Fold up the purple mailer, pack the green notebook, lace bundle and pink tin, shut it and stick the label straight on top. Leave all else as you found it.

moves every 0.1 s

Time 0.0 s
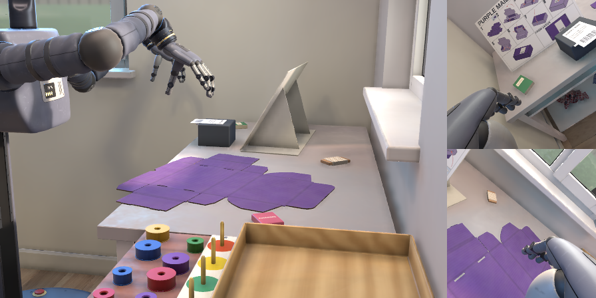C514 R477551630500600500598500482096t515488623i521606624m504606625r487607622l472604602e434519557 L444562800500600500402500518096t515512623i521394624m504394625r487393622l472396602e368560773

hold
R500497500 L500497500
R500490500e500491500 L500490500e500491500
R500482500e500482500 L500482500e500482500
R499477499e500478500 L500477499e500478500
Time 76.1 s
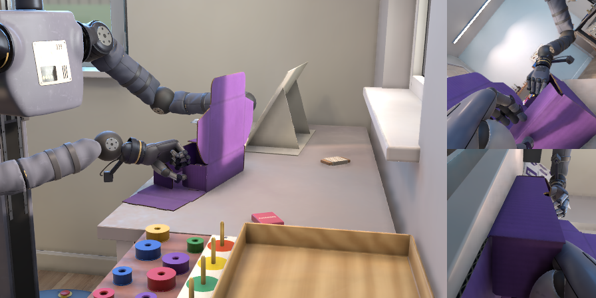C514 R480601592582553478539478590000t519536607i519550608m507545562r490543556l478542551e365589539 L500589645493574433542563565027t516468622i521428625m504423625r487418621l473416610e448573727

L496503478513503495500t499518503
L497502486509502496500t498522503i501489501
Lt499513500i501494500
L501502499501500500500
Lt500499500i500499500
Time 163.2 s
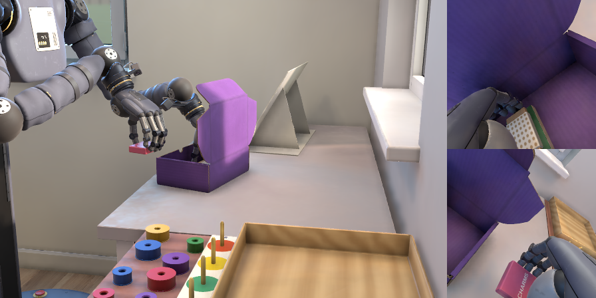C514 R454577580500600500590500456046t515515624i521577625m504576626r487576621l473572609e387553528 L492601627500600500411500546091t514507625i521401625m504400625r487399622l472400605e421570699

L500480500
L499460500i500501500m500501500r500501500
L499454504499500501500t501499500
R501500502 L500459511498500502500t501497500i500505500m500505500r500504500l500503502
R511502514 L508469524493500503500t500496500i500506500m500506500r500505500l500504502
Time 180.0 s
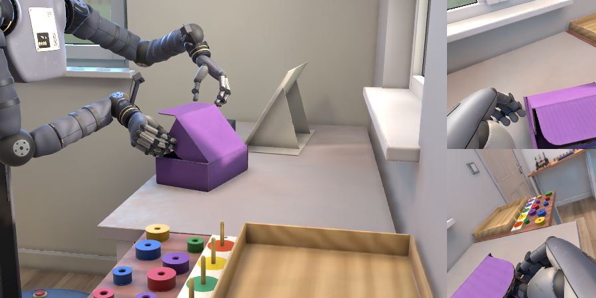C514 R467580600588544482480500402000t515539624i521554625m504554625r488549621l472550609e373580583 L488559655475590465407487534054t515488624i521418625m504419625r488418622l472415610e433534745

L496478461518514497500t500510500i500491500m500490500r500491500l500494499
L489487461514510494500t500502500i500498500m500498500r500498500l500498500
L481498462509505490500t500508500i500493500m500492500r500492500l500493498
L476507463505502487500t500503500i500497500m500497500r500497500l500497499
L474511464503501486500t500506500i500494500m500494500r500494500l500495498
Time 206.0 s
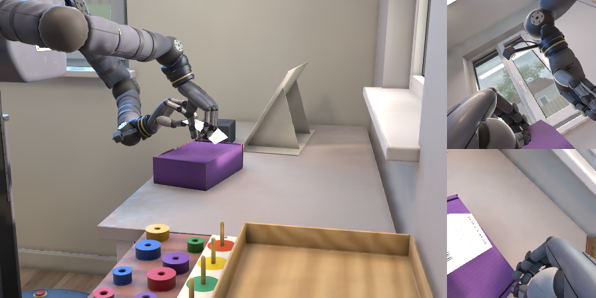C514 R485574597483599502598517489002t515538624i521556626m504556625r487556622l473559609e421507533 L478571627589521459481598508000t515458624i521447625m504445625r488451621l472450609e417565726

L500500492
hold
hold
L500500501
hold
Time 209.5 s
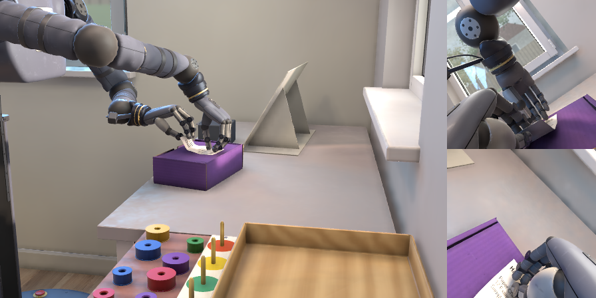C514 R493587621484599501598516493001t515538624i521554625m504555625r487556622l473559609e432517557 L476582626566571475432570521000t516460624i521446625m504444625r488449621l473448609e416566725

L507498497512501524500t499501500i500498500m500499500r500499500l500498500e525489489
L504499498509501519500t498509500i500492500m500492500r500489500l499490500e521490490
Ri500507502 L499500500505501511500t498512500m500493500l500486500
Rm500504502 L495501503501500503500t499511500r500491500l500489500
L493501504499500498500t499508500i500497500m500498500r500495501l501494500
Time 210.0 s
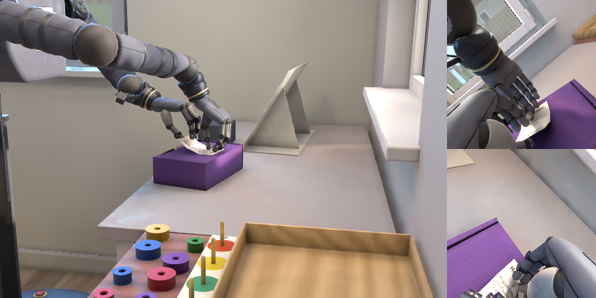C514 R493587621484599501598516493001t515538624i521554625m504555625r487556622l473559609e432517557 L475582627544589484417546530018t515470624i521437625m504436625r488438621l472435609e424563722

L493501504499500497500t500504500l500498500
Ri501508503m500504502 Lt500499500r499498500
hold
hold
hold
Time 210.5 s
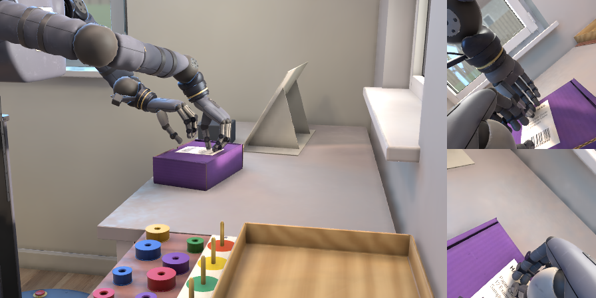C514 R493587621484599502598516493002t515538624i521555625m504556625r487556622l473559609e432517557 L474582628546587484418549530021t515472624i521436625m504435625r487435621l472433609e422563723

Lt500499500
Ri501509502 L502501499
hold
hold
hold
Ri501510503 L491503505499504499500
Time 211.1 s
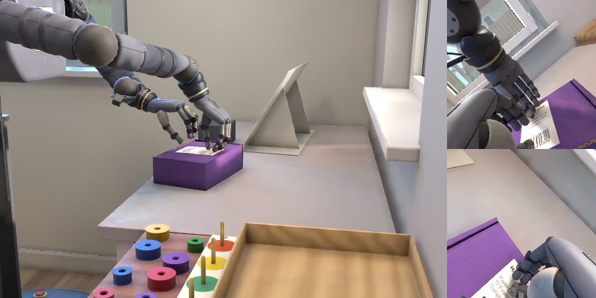C514 R493587621484599501598516493002t515538624i521555625m504556625r487556622l473559609e432517557 L474582627546587484418549530020t515471624i521436625m504435625r487435621l472433609e422563723

L479505510498508497500
L472509513496506491500
Rm499504502 L470514511494502486500e468506521
L474518507494501486500
L482520504494500487500
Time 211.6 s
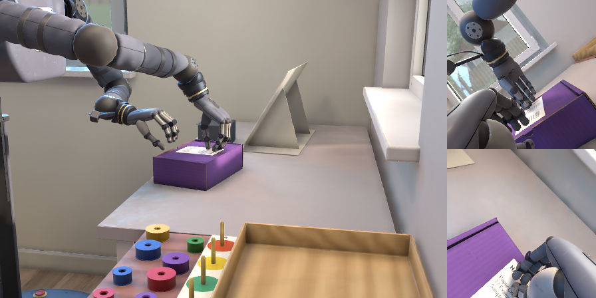C514 R493587621484599501598516493002t515538624i521555625m504556626r487556622l473559609e432517556 L459588632561574473432567531020t515471624i521436625m504435625r487435621l472433609e409564734

Ri501510502m500503501 L492523500495500490500
L499524496497500492500
L506516495498500496500
Ri501510503 L509508495
Ri501511503 L507502498500500500500
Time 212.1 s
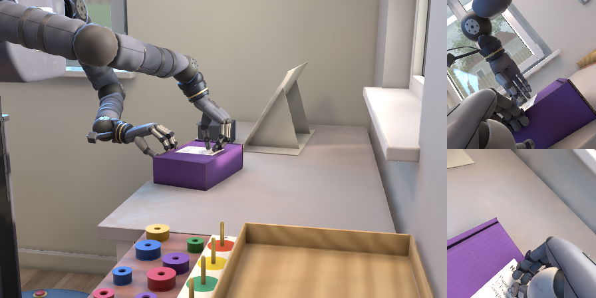C514 R493587621484599501598516493002t515538624i521555625m504556625r487556622l473559609e432517556 L460596630568567469439574527020t515471624i521436625m504435625r487435621l472433609e404568732

L503501500
hold
hold
R495507502
R489507504e500501500
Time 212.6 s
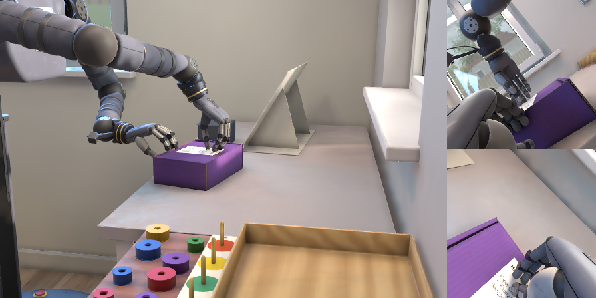C514 R492587621484599501598516492005t515538624i521558626m504558626r487556622l473559609e432517556 L460596631568567469439574527020t515471624i521436625m504436625r487435621l472433609e404568732

R485508506m500501501e499500498
R483509508m500499500 Lm501500500
R482510508i500502501m500497499
R481510508i500499500
R481511507i500497500
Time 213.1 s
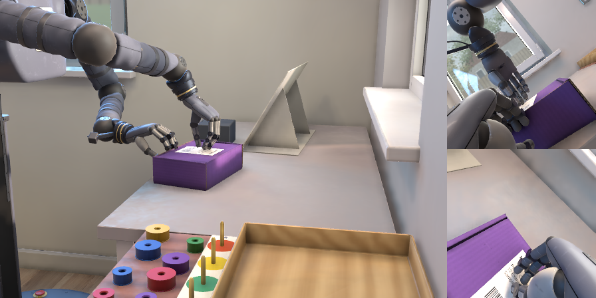C514 R485586624486599502599514492009t515538624i521568628m504556626r487556622l473559609e432516555 L460596631568567469439574527019t515471624i521437625m504437624r487435621l472433609e404568732

R481511508i500493499
R479512509i501488498 Lm499498501
R479512509i500484496 Li500498501m499497502
R482510507i500490497 Li500497501m499496502
R483507506i500494498e500501501
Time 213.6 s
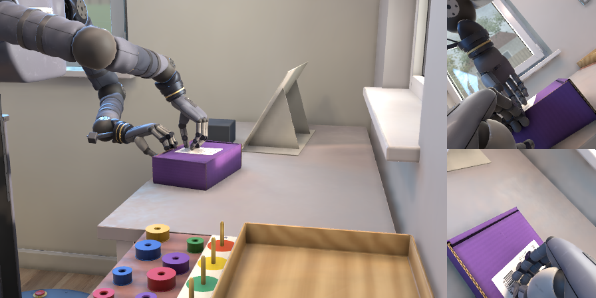C514 R477588629484599502598516492001t515538624i521553624m504555625r487556622l473559609e431518555 L460596631568567469439575527018t515471624i521437625m504438625r487435621l472433609e404568732

R484505506e501500503 Lm500495502
R486505506i500500501e500502502
R490504504i500502501m500502501 Li500497501m500495502
Ri500503501m500503501
Ri500504501m500503501 Lm500494501
Ri500504501 Li500497500m500494501
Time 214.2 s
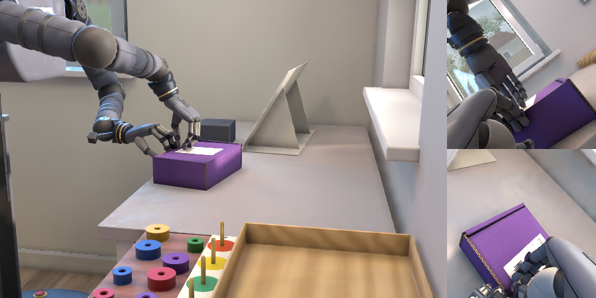C514 R472588630484599501598516492001t515538624i521552624m504555624r487556622l473559609e431518556 L460596631568567469439574528019t515471624i521436626m504437625r487435621l472433609e404568732

R499501500i500505501m500502502 L502498501m500494502
R498488498 L498489512500502501500
R498473494t500495500i500509501m500506501r500504500l500504500 L494479524501504501500t500501500i500498500r500499500l500499500
R496469485i500505500m500504499r500505500 L497472529502506502500i500501500m500500499e508470537
R492472475i500503500m500502499r500504500e492481474 L506469528502508503500t500504500i500498500m500500499r500496500l500496500e514462538
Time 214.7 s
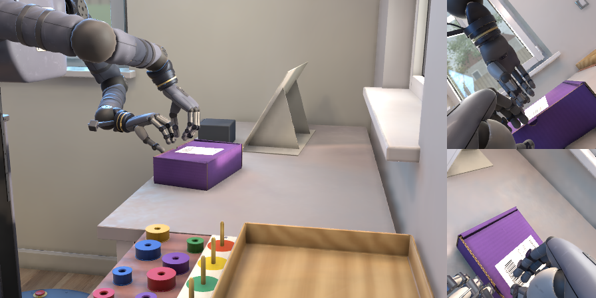C514 R471579627483599501598517492011t515535624i521561626m504561626r487559621l473562609e431513551 L459589639565569467439573532024t515471624i521433626m504431627r487434621l472433609e405560743

R491476469t500494500i500504500m500504500r500506500l499506500e488482469 L515471525502508503500m500500499e514459535
R491478467i500503500r500504500l499504500e485484469 L520473524502507503500t500504500i500496500m500498499r500496500l500496500e512458531
R490479467t500492500i500508500m500508500r500508500l500508500e483485469 L523473526502507504500t500504500i500496500m500497499r500496500l500496500e510455529
R491479470i500506500 L521475525502507503500m500497500e507456525
R494487482 L512484515501504502500
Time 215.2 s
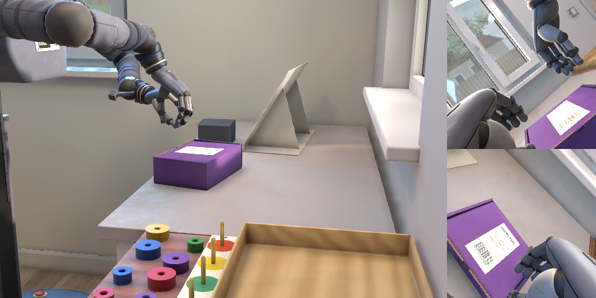C514 R466567610483599501598517492027t514526624i521568625m504568625r487569621l473570609e423504535 L468574653555574461440567543033t514477624i521429626m504429625r487428621l473427609e411536760

L504495505
hold
L501501500
R500500500
hold
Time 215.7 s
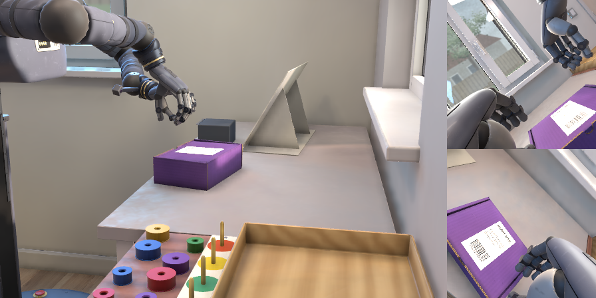C514 R465566608483598501598517493029t514525624i521569625m504569625r487570622l473571609e422504533 L470572654554574460440567544034t514478624i521428626m504428625r487428621l473426609e411534761

L499500500
L499500500
hold
hold
hold
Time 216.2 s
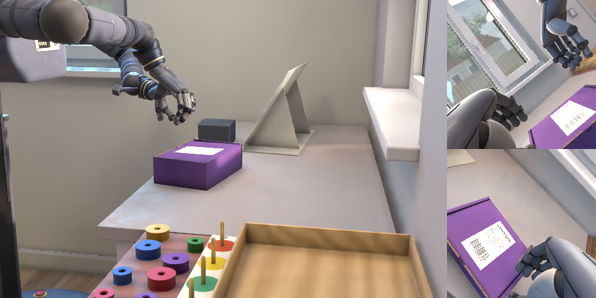C514 R465566608483598501598517492029t514525624i521569625m504569625r487570622l473571609e422504533 L469572654554574460440567544034t514478624i521428626m504428625r487428621l473426609e411534761

hold
hold
hold
hold
hold
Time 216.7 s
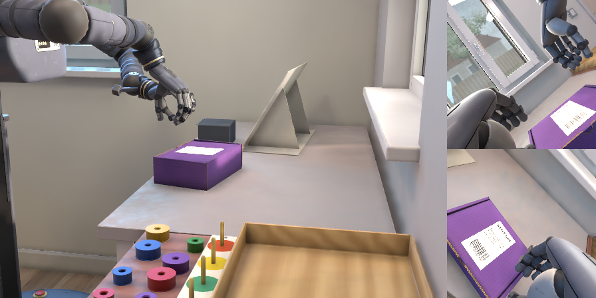C514 R465566608483598501598517492029t514525624i521569625m504569625r487570622l473571609e422504533 L469572654554574460440567544034t514478624i521428626m504428625r487428621l473426609e411534761

done
